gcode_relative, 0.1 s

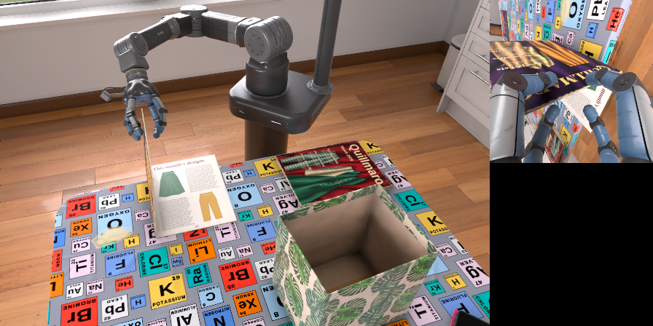R 459 -154 132, 54 55 -64, -77 0 -64, 58, tips 0 -37 147, 36 0 146, 0 37 146, -37 0 146. Camera 1099 506 817, -65 -35 -67, -48 88 0

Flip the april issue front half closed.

G91 G1 X-6.4 Y9.6 Z-6.2 A-3.0 B-1.9 C4.8 S57.8
